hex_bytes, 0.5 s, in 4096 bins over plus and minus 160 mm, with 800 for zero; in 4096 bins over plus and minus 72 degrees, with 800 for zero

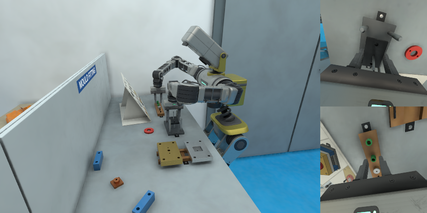R -28 511 1341, 0 100 0, 99 0 14, 31. L 67 504 1017, 0 100 1, -99 0 -14, 54. Base. Camera 568, -1 38 92, 100 3 0

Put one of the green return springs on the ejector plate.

8028068BC80D800800FFF8077FF97F8008008009A6800800800
